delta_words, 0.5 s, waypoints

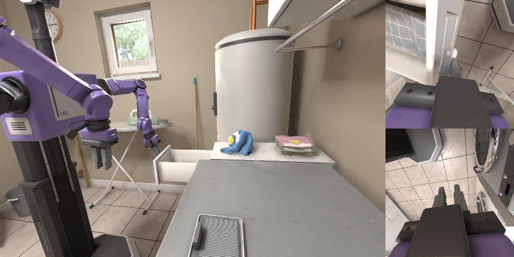R -309 239 525, -9 100 2, 97 9 -23, 21. L -243 420 1011, 30 95 -7, -93 31 21, 4. Base. Camera 1222, -2 25 97, 100 6 0

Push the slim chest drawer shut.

R right 0 L right 47 up 5 near 11 tipnear 1 tipright 4 open 3 B500500500
